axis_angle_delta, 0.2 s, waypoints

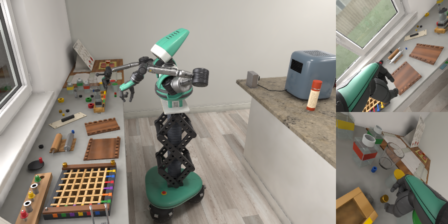R 547 -568 44, 1 1 -100, 39 -92 -1, 21, tips 15 21 125, 15 72 125, 6 44 74, -10 40 66, -21 39 60. L 318 397 326, 0 0 -100, -99 16 0, 10, tips 15 -29 124, 15 -64 125, 7 -44 74, -10 -40 66, -22 -39 60. Base. Camera 267 1862 962, -12 -89 -44, -99 13 -1

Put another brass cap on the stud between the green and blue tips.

right position: 0.2 0.2 -1.5; rotation: -0.65 -0.76 0.00 0.5; gripper: 2.1; thumb: 0.0 0.0 0.0; index: 0.0 0.0 0.0; middle: -0.1 0.0 0.1; ring: -0.1 0.0 0.0; little: 0.0 0.0 0.0
left position: 0.0 0.0 0.0; gripper: 1.0; thumb: 0.0 0.0 0.0; index: 0.0 0.0 0.0; middle: 0.0 0.0 -0.1; ring: 0.0 0.0 -0.1; little: 0.0 0.0 0.0
base: 0.0 0.0 0.0
